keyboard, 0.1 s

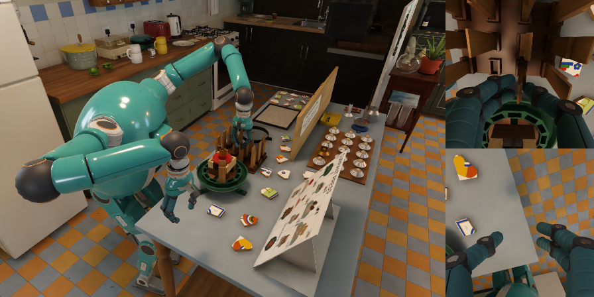R -113 618 571, 0 100 0, -71 0 -71, 45, tips 0 -32 145, 12 31 147, -12 31 147. L 91 686 1036, -1 100 0, 87 1 -50, 9, tips 0 13 146, 12 -14 147, -12 -13 147. Base. Camera 803, 1 57 82, 100 -1 0

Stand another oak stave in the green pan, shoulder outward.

R> x1 L> x9 thumb 0 -2 0 index 0 1 0 middle 0 1 0
